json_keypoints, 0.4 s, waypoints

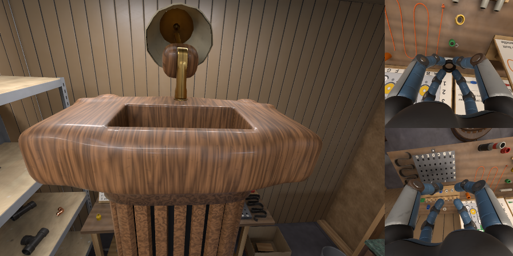R 500 -341 359, 0 0 -100, 77 64 0, 46, tips 0 -33 179, 32 0 179, 0 32 179, -32 0 179. L 667 109 171, 1 0 -100, -79 62 -1, 31, tips 0 26 179, 25 0 178, 0 -24 178, -25 0 178. Base. Camera -524 14 1127, 92 -10 -39, -8 -100 5
{"right": {"points": [500.4, -341.0, 479.2, 475.3, -361.8, 359.2, 525.5, -319.5, 359.3], "thumb": [0.0, -33.0, 178.6], "index": [32.2, 0.0, 178.7], "middle": [-0.1, 32.2, 178.7], "ring": [-32.2, 0.0, 178.7]}, "left": {"points": [666.3, 108.6, 290.6, 647.3, 124.2, 170.5, 687.1, 93.0, 170.8], "thumb": [0.0, 26.2, 178.7], "index": [24.8, 0.0, 178.4], "middle": [0.2, -23.9, 178.2], "ring": [-25.3, -0.1, 178.2]}, "base": [0.0, 0.0, 0.000]}

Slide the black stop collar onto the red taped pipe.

{"right": {"points": [500.3, -340.9, 479.3, 475.1, -361.8, 359.3, 525.5, -319.4, 359.4], "thumb": [0.0, -33.8, 179.0], "index": [32.6, 0.0, 178.9], "middle": [-0.1, 32.6, 178.9], "ring": [-32.6, 0.0, 178.9]}, "left": {"points": [563.1, 7.7, 339.0, 549.6, 19.8, 219.0, 576.8, -4.1, 219.0], "thumb": [0.0, 20.6, 175.9], "index": [17.6, -0.2, 175.2], "middle": [0.2, -17.3, 175.3], "ring": [-17.7, -0.3, 174.9]}, "base": [0.1, 0.1, 0.000]}
